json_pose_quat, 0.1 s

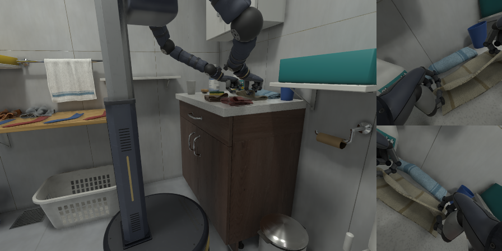R 563 -36 889, 26 8 -96, 97 -3 26, 0, tips 19 39 106, 22 53 107, 6 45 63, -10 43 56, -22 42 51. L 597 153 886, 26 -26 -93, -93 18 -31, 0, tips 18 -38 107, 22 -54 108, 6 -45 63, -10 -43 56, -22 -42 51. Base. Camera -162 -812 1000, 38 89 -26, 91 -41 -3
{"right": {"position": [0.563, -0.036, 0.889], "rotation": [0.062, 0.708, 0.693, 0.122], "gripper": 0.000, "thumb": [0.019, 0.039, 0.106], "index": [0.022, 0.053, 0.107], "middle": [0.006, 0.045, 0.063], "ring": [-0.010, 0.043, 0.056], "little": [-0.022, 0.042, 0.051]}, "left": {"position": [0.597, 0.153, 0.886], "rotation": [0.020, -0.612, 0.768, -0.186], "gripper": 0.000, "thumb": [0.018, -0.038, 0.107], "index": [0.022, -0.054, 0.108], "middle": [0.006, -0.045, 0.063], "ring": [-0.010, -0.043, 0.056], "little": [-0.022, -0.042, 0.051]}, "base": [0.000, 0.000, 0.000]}

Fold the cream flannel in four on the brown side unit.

{"right": {"position": [0.563, -0.036, 0.893], "thumb": [0.018, 0.047, 0.101], "index": [0.021, 0.045, 0.102], "middle": [0.006, 0.045, 0.062], "ring": [-0.011, 0.042, 0.056], "little": [-0.021, 0.041, 0.051]}, "left": {"position": [0.598, 0.154, 0.887], "thumb": [0.018, -0.048, 0.101], "index": [0.021, -0.046, 0.103], "little": [-0.021, -0.041, 0.051]}}
